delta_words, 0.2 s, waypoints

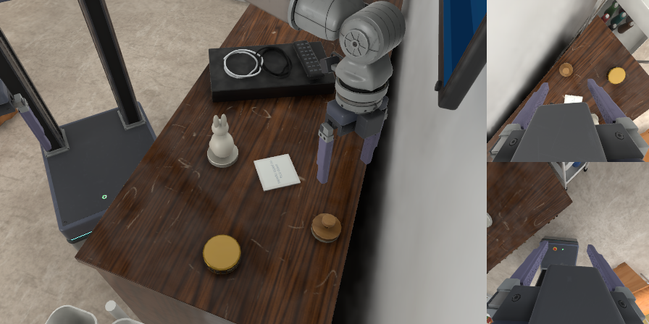R -399 502 405, 0 100 0, -89 0 -45, 80. L 171 501 372, 6 99 -12, -89 0 -45, 80. Camera 747, 0 80 61, 100 0 0

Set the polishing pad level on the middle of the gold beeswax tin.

R left 7 away 2 tipaway 0 L right 9 away 1 tipaway 0
